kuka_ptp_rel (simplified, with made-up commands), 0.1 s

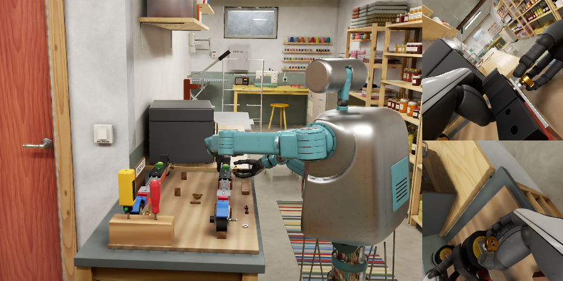R joints 22 12 -20 111 6 -61 155, 598 -129 952, 81 58 0, 31 -43 -85, 37, tips 16 21 125, 24 72 126, 5 74 126. L joints 90 4 -101 49 113 -21 -25, 661 -81 951, 20 -28 -94, -54 77 -34, 6, tips 15 -33 124, 16 -63 125, 6 -45 63. Torso joints 303. Base. Camera -526 1469 1495, 61 -76 -21, -78 -63 1

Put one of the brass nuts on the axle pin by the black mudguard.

R: PTP_REL {A1 -0.53, A2 0.05, A3 -1.21, A4 -0.22, A5 -4.31, A6 1.73, A7 -0.19}
R: GRIP(40.6)
L: PTP_REL {A1 -0.02, A2 0.06, A3 0.00, A4 0.06, A5 -0.01, A6 0.03, A7 -0.01}
L: GRIP(0.0)
